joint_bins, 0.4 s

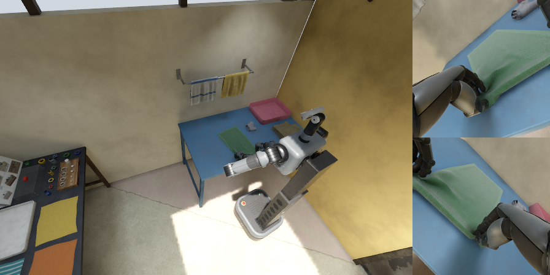R joints -3 36 -58 109 -19 -58 68, 395 -94 26, 0 -1 -100, 100 8 0, 0, tips 15 39 124, 24 49 125, 6 50 126, -13 47 121. L joints 25 53 -91 108 -24 -62 110, 402 121 21, 13 0 -99, -99 1 -13, 18, tips 17 -33 122, 26 -69 124, 6 -67 124, -14 -65 121. Torso joints 798. Base. Camera -289 944 1469, 56 -34 -75, -48 -88 5

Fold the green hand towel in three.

128 128 128 128 128 128 128 0 128 128 128 128 128 128 128 128 128 128 128 128 127 128 125 129 124 124 134 54 128 130 128 128 127 129 128 128 128 128 129 128 128 128 128 128
